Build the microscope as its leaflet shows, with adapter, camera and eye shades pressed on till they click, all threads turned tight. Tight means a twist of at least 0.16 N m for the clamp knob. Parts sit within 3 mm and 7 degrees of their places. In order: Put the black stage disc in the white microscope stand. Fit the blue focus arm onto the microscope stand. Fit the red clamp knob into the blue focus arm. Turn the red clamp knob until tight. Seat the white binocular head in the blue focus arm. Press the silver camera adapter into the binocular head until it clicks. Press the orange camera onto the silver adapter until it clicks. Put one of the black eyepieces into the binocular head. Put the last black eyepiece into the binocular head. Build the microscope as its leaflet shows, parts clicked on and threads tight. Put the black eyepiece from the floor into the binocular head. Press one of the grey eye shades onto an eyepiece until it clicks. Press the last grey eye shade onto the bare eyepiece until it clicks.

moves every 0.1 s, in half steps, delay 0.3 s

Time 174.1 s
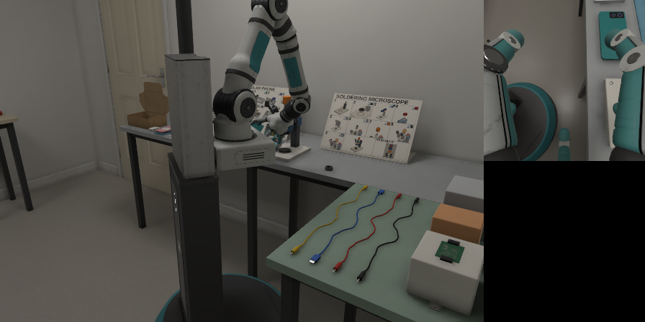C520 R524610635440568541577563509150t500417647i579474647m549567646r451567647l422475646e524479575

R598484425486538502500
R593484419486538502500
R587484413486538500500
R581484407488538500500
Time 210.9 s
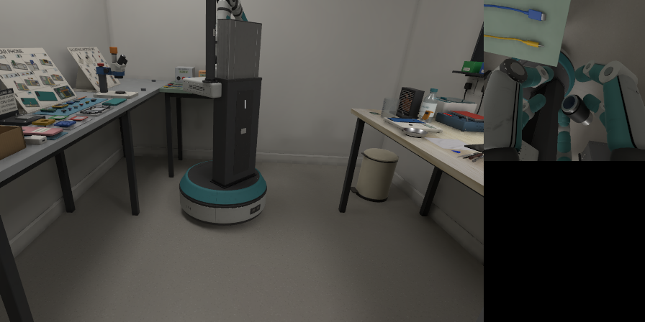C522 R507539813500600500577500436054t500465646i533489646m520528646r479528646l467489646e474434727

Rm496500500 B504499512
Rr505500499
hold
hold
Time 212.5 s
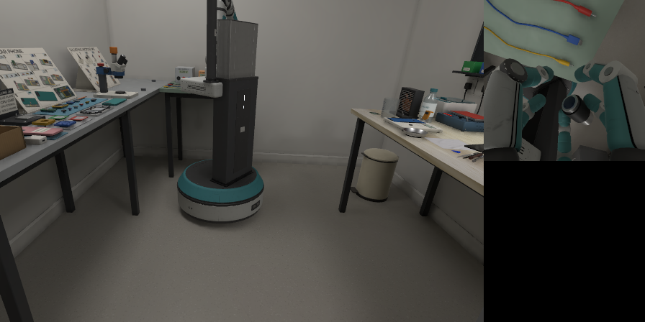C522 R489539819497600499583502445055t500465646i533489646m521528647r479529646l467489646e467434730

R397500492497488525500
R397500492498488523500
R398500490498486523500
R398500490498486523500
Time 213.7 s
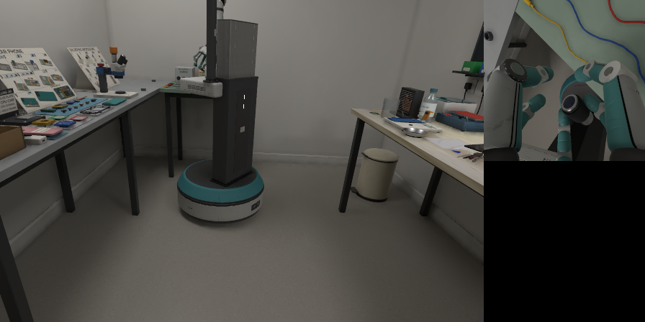C522 R421539812453587487586542470055t500465646i533489646m521529647r479528647l467489646e462434733

R398500490504490525500
R398500490504490525500
R399500493504492525500
R399502493504492525500
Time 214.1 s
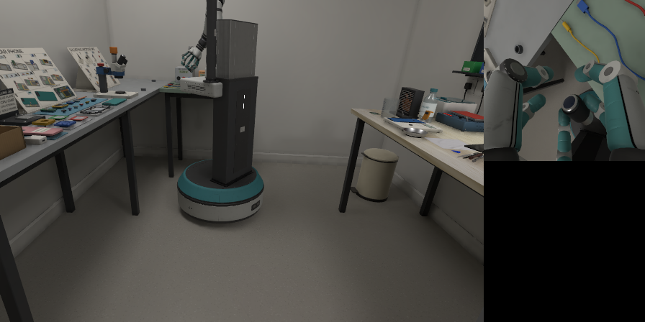C522 R397539810440578484580556477054t500465646i533489646m521529647r479528647l467489646e458435738

R398502490504492525500m496499498
R398504490506492526500r504499499
R398508490506492526500
R399514488506492526500
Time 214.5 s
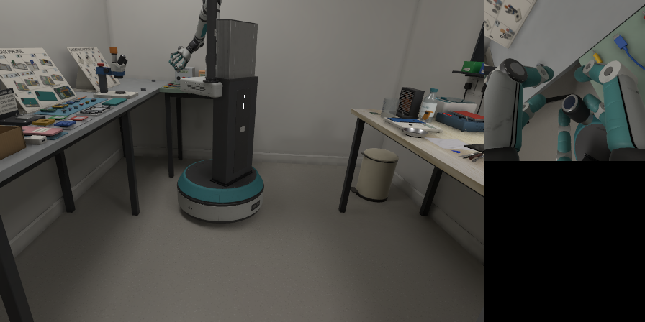C522 R377539808430569481571568484055t500465646i533489646m521529647r479528646l467489646e452438744

R401520487506494526500
R403524486506494526500
R405532485507494528500m495498500r504499500
R405538485508496526500
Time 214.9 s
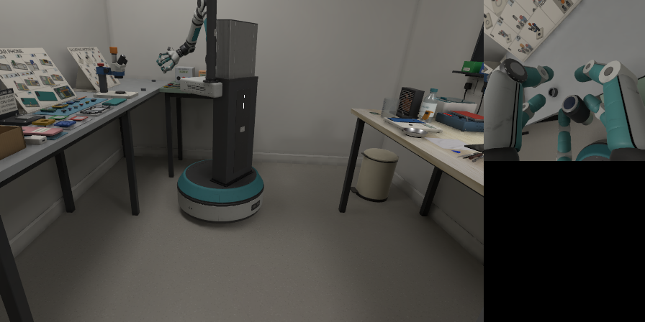C522 R352541805419554478556582491055t500465646i533489646m521529646r479528646l467489646e443442752

R409544483507496525500
R411548482507496525500
R417552484507498525500
R426552486506498522500
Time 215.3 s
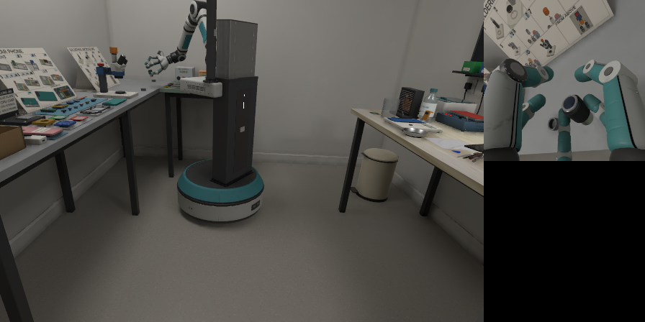C522 R330548802411539476540591498055t500465646i533489646m521528647r479529647l467489646e430451760

R447546488505498516500r505498499
R469536495505500511500m496499499
R487518498
hold
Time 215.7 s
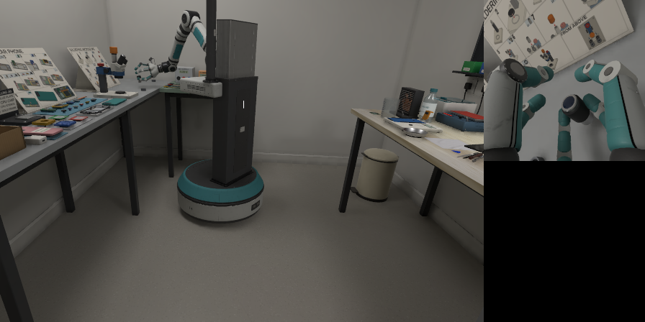C522 R311558798406524474524597503055t500465646i533489646m520528647r479529647l467489646e416465767

Rr505498498
Rm496499498
hold
R503498500499500502500r504499499
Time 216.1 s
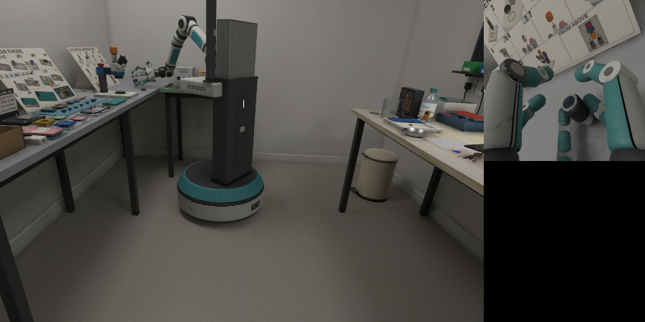C522 R306563797405520475520598505054t500465646i533489646m521528647r479528647l467489646e412471769

Rm495500499
hold
hold
R503500500r504500499
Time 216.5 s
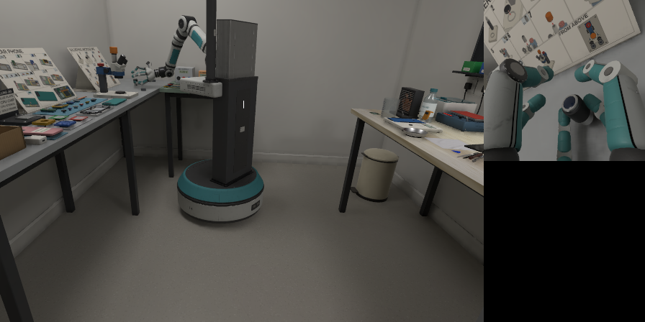C522 R306563797405520475519598505054t500465646i533489646m521528646r480528646l467489646e412471769

R502506501
R502508501
R503508500
R503506500
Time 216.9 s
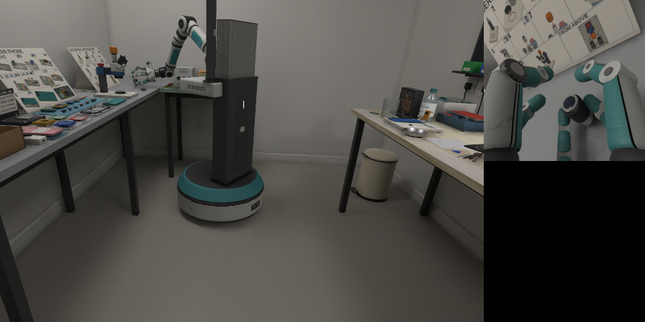C522 R307564797405520475519598505054t500465646i533489646m521529646r479528646l467489646e411471769

R503504500
R501502498
R501502498m496499500
hold
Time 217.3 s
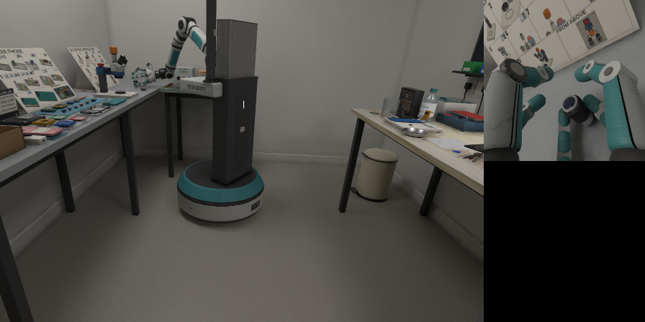C522 R307566797405520475519598504055t500465646i533489646m520529646r479529646l467489646e411473770

R502500501
hold
hold
hold
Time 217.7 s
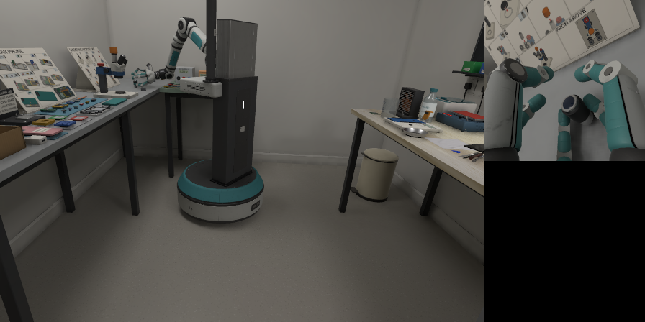C522 R307567797405520475519598505054t500465646i533489646m521528647r479528646l467489646e410473770

Rr505500500
R503498500
hold
R503500500m496501499
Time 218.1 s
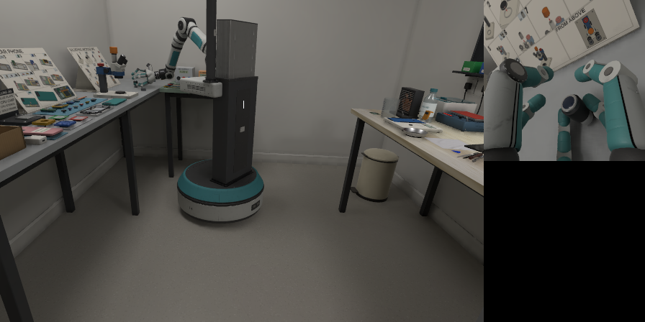C522 R306567797405520475519598504054t500465646i533489646m520528647r479528646l467489646e410474770

hold
R503498500
Rr505501499
Rt500498500i503499500m497504500r503503499l498499500
Rt500495500i506498500m500507500r501507499l494498500
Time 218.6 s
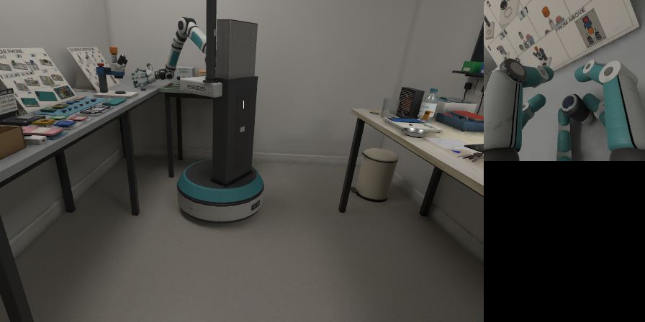C522 R307567797405520475519598505053t500465646i533489646m521527646r479528647l467489646e410474770

Rt500491500i509497500m503511499r498511499l491497500
Rm504511499r497511499
Rm504509499r496508499
Rm503502500r496502500
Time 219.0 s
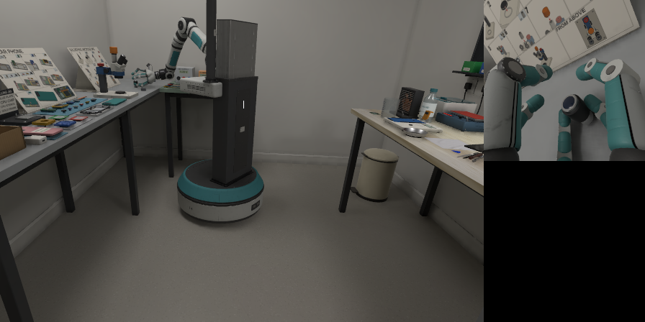C522 R307567797405520475519598505060t500461646i537488646m522531647r479531646l463488646e410473770

Rm502498501r497498501
Rm501496501r498497501
R504498501
R515496503
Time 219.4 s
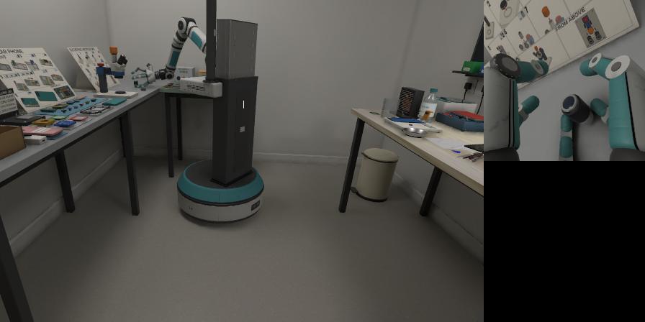C522 R307567797405520475519598504077t500455646i542486646m526540646r475539646l458486646e410473770

R525494506
R531488508
R531480508
R532464506
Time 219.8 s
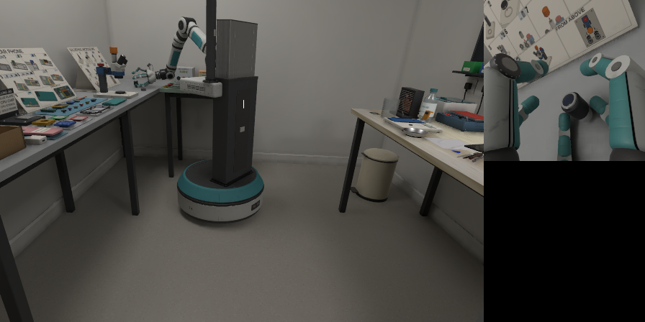C522 R309567798405520475519598504074t500455646i542486646m527537647r473537646l458486646e411473770

R532448506
R525448506
R518462506
R510480503
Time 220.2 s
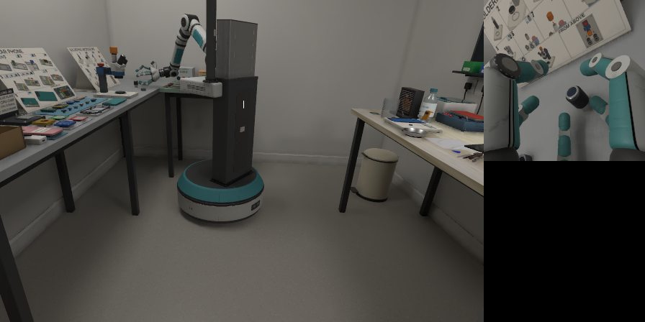C522 R315561800405520475519598504074t500455646i542486646m526537647r473537646l457486646e416469770

hold
hold
hold
R498494499509498491500t500503500i497501500m498497500r502498500l503501500
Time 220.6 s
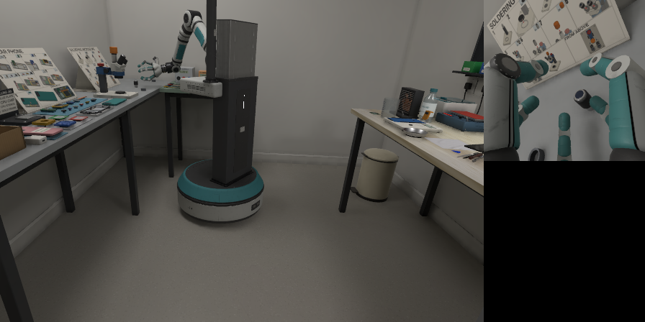C522 R318554801405520475519598504074t500455646i542486646m526536647r473537646l457486646e420463768

R495492496521496481500t500506500i494502500m496494500r504495500l506502500
R489486495535490469500t500509500i491503500m494492500r505492500l509503500
R485484494545486459500t500510500i490503500m494491500r506491500l510503500
R484482495546482457500i493502500m498497500l507502500
R486484495542480459500t500504499i494502498m496495498r504495498l506502498
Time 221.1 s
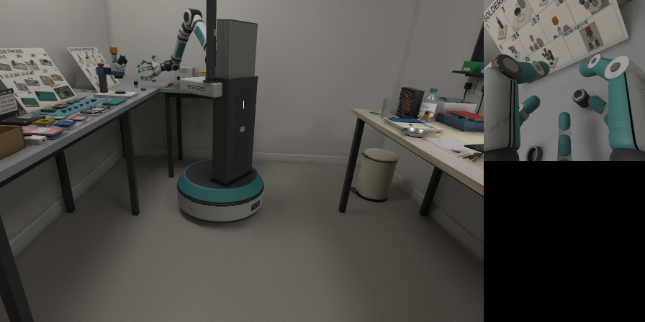C522 R318554800407528475526596512069t500458646i540487646m525534647r475535646l460487646e421460765

R488484496538478461500t500500501i499500500m499499500r500499500l501500500
R486484495536476462500t500503501i498501501m498497501r501498501l502501501
R486486495531476461500t500503499i497501499m498497499r502497499l503501499
R485488497532474459500t500501499i501500500m500500501r500501500l499500500
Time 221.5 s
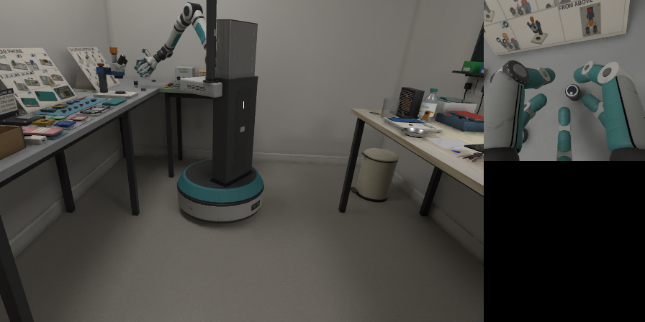C522 R315552799424562479548575546050t500468646i530490646m520527646r481526646l469490646e422453756

R485490497530468455500t500501500i499500500m499499500r501499500l501500500
R484492495531466451500t500504499i495502499m496495498r504495499l505502499
R485498497528464448500t500511496i486505494m491487493r509488494l514505494
R485502497523462448500t500499501i500500501m500500501r500500501l500500501
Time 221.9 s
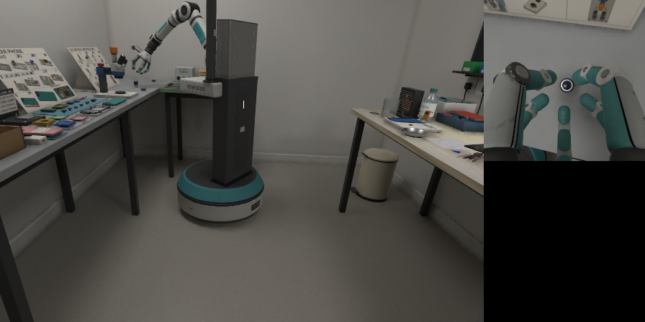C522 R312550798449585486554545571044t500470646i528491645m518524646r482524645l472491645e418454752

R490512497517470460500
R494520498509480474500m505507503
R500514500505490486500
R501506498
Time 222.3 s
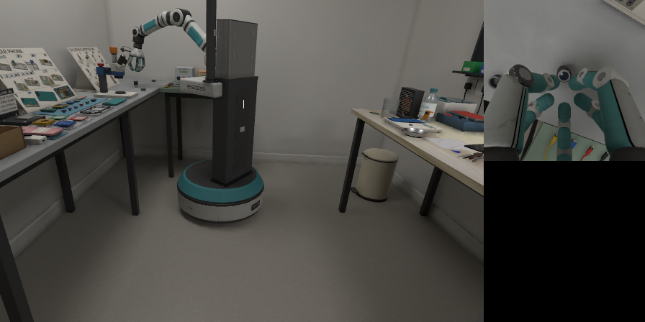C522 R308550798487599496542509590029t500476644i521493643m513517643r487518643l479493643e403466751

hold
hold
R504512501
R504528501
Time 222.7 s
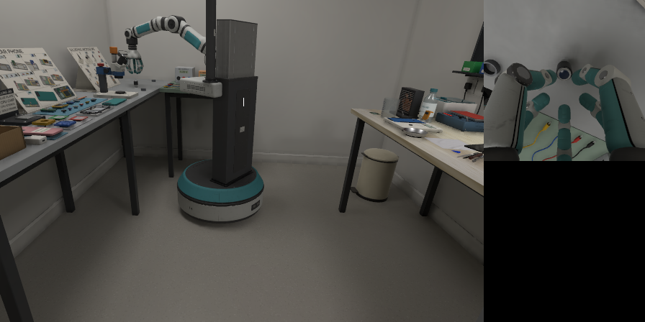C522 R308553797500600500534500594043t500470647i527491647m517524646r483523647l472491647e397473751

R504542501
R503550500
R503554500
R503550500
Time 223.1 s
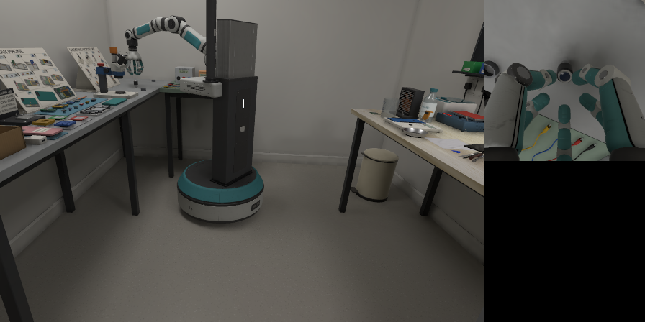C522 R308556797500600500534500594043t500470647i527491647m517524646r483524647l472491647e397474752

R503536500
R503522500
R503508500
hold
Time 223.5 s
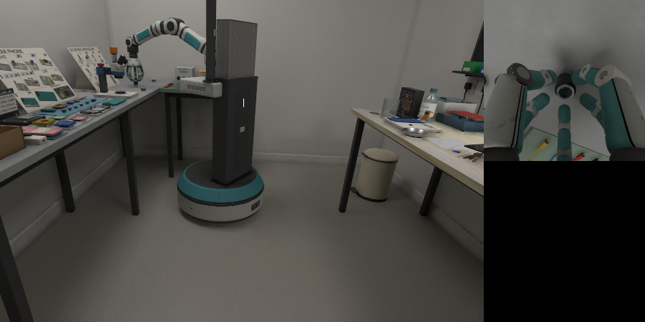C522 R308568797500600500534500594043t500470647i527491647m517524646r483524647l472491647e395477753

R502498501
hold
Rt500503500i498500500m499499501r501498500l502501500
Rt500506500i495501500m497497501r503496500l505502500
Ri495502500m497496500r503496500
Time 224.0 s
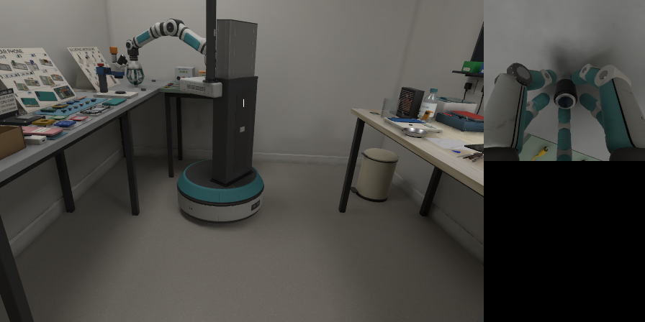C522 R308571797500600500534500594043t500470647i527491647m517524646r483524647l472491647e395478753

Rt500506500i495502500m496495500r503496500l505501500
Rt500506500i495502500m497495500r503496500l505501500
Rt500506500i495502500m497495500r503496500l505501500
Ri495502500m496495500r504495500l505502500
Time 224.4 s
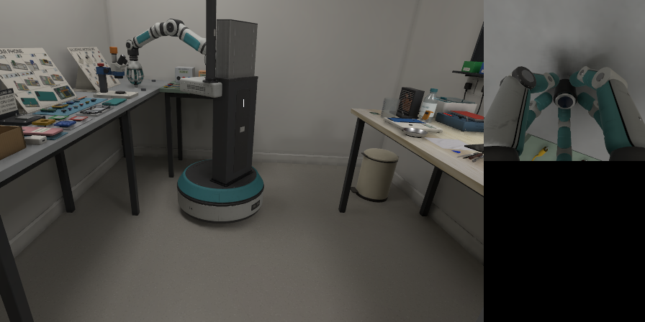C522 R308571797500600500534500594034t500476647i523492647m515521647r485520647l476493647e395478753

Rt500502499i498501499m498498499r501498499l501501499
Rt500509495i489504494m493489493r507490493l511504494
Rt500516490i479507487m487481486r513482486l520507487
R503494500t500521488i473508482m483476482r517477482l526509483
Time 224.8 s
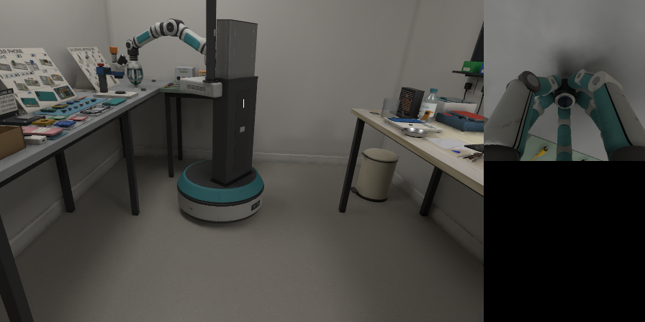C522 R308571797500600500534500594027t500480648i520494648m513518648r487518648l480493648e395478753

R503478500499498502500
R506460495499496502500t500519489
R514444473501482506500r517478483l524508484
R523434448501464508500
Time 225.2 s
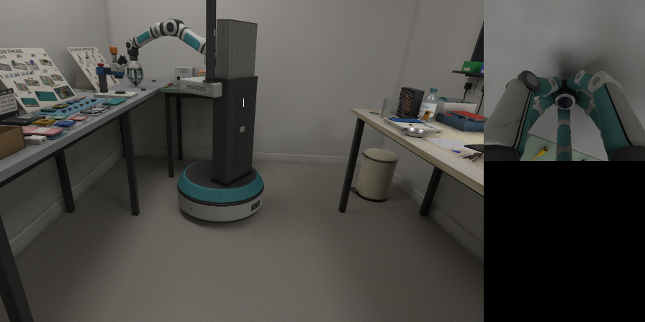C522 R308571797500600500534500594024t500482646i519494646m512517647r487516646l482494646e395478753

R534430423502448514500
R539434410504438515500
R542436399507434518500
R543438397509432519500
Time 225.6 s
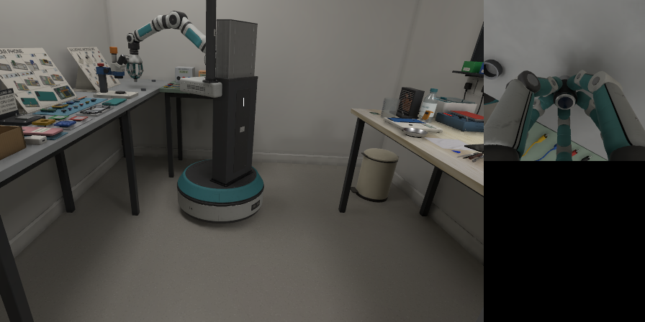C522 R311559789495600500515501599024t500482646i519494646m512517647r487517646l482494646e401467748

R544438396511430518500
R542440395514430518500
R541438393517430517500
R540436395520430517500
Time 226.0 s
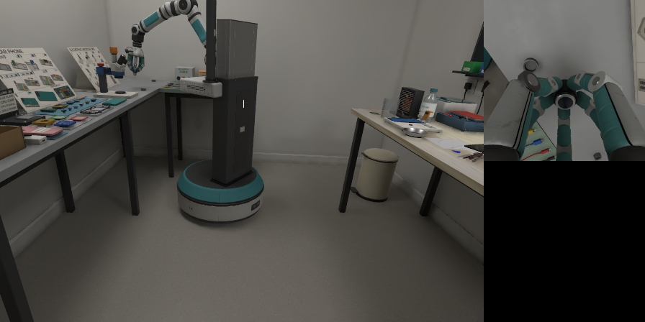C522 R319545767481598500465493593024t500482646i519494646m512517647r487517646l482494646e418447735

R538436394521432518500
R535436394523432517500
R532436395525434516500
R530438395529436518500
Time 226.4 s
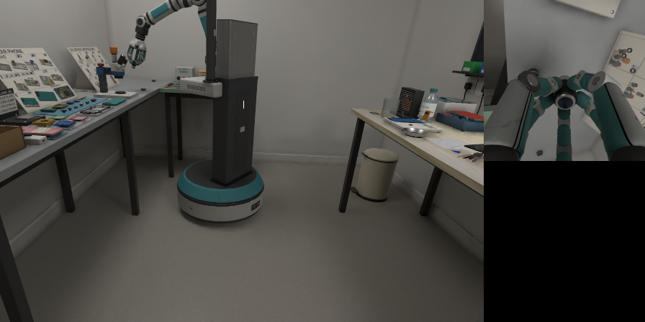C522 R328532744467594501425473561024t500482646i519494646m512517647r487517646l482494646e439436724

R525446402527440517500m483477482r518479483l524508485
R518458411527446514500
R504482436520462510500
R496502462512478507500
